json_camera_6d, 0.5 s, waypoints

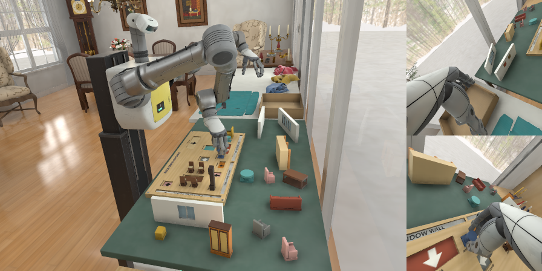R 73 63 1178, 6 92 39, 34 35 -87, 21, tips 15 30 134, 26 68 135, 7 66 135, -11 47 60. L 285 -369 1648, 8 91 41, -71 -24 66, 104, tips 9 10 133, 25 -112 135, 7 -113 135, -11 -113 131. Base. Camera 596, -8 -91 -41
{"right": {"position": [0.073, 0.063, 1.178], "rotation": [0.938, -0.187, 0.291, 0.340, 0.347, -0.874], "gripper": 0.021, "thumb": [0.015, 0.030, 0.134], "index": [0.026, 0.068, 0.135], "middle": [0.007, 0.066, 0.135], "ring": [-0.011, 0.047, 0.060]}, "left": {"position": [0.285, -0.369, 1.648], "rotation": [-0.699, 0.342, -0.628, -0.711, -0.239, 0.661], "gripper": 0.104, "thumb": [0.009, 0.010, 0.133], "index": [0.025, -0.112, 0.135], "middle": [0.007, -0.113, 0.135], "ring": [-0.011, -0.113, 0.131]}, "base": [0.000, 0.000, 0.000]}

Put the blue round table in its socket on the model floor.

{"right": {"position": [0.073, 0.064, 1.179], "rotation": [0.939, -0.186, 0.289, 0.339, 0.349, -0.874], "gripper": 0.034, "thumb": [0.014, 0.023, 0.134], "index": [0.026, 0.076, 0.135], "middle": [0.007, 0.076, 0.135], "ring": [-0.011, 0.045, 0.063]}, "left": {"position": [0.285, -0.369, 1.648], "rotation": [-0.699, 0.342, -0.628, -0.711, -0.239, 0.661], "gripper": 0.104, "thumb": [0.009, 0.010, 0.133], "index": [0.025, -0.112, 0.135], "middle": [0.007, -0.113, 0.135], "ring": [-0.011, -0.113, 0.131]}, "base": [0.000, 0.000, 0.000]}
